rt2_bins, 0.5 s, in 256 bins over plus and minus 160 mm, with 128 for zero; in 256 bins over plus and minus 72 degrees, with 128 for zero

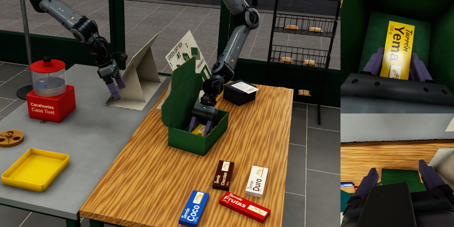R 397 1 177, -7 40 -92, -98 -18 -1, 94. L 379 340 21, 61 -13 -79, -21 -98 0, 57. Base. Camera 1928 640 948, -85 -23 -47, -27 96 2

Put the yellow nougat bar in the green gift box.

0 128 128 128 128 128 128 0 128 128 128 128 128 128 42 128 128 128
